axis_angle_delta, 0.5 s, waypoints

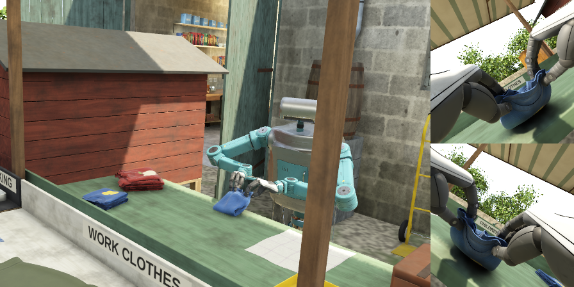R 547 -54 74, 67 39 -63, 63 15 76, 4, tips 17 39 123, 24 58 125, 4 59 125. L 547 35 72, 69 -35 -63, -64 11 -76, 4, tips 16 -41 122, 20 -60 125, 4 -60 124. Base. Camera 2034 1302 718, -69 -70 -20, -72 69 6

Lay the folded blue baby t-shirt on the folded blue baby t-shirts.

right position: 1.8 0.0 3.9; rotation: -0.04 1.00 0.00 13.4; gripper: 0.0; thumb: 0.2 2.3 -1.0; index: -0.3 -1.7 -0.8; middle: 0.0 -0.8 -0.4
left position: 1.9 0.0 3.9; rotation: 0.00 1.00 0.01 13.2; gripper: 0.0; thumb: 0.2 -1.9 -0.8; index: 0.0 1.7 -0.7; middle: 0.0 0.7 -0.2
